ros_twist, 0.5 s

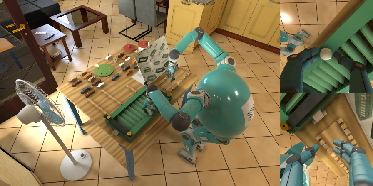R 395 68 125, 0 0 -100, 82 -57 0, 37, tips 0 -28 146, 12 26 147, -12 26 147. L 321 415 84, -1 0 -100, 75 66 -1, 37, tips 0 28 145, 12 -26 147, -12 -26 146. Base. Camera -121 1034 1122, 44 -51 -74, -75 -66 0

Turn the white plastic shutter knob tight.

right_twist: {linear: {x: 0.000, y: 0.000, z: 0.000}, angular: {x: 0.00, y: 0.00, z: 0.00}}
right_gripper: {position: 0.037}
right_thumb: {thumb_x: 0.000, thumb_y: 0.000, thumb_z: 0.000}
right_index: {index_x: 0.000, index_y: 0.000, index_z: 0.000}
right_middle: {middle_x: 0.000, middle_y: 0.000, middle_z: 0.000}
left_twist: {linear: {x: -0.002, y: 0.000, z: -0.001}, angular: {x: 0.01, y: -0.01, z: 2.02}}
left_gripper: {position: 0.027}
left_thumb: {thumb_x: 0.000, thumb_y: -0.008, thumb_z: 0.000}
left_index: {index_x: 0.000, index_y: 0.010, index_z: 0.000}
left_middle: {middle_x: 0.000, middle_y: 0.008, middle_z: 0.000}
cmd_vel: {linear: {x: 0.000, y: 0.000}, angular: {z: 0.000}}
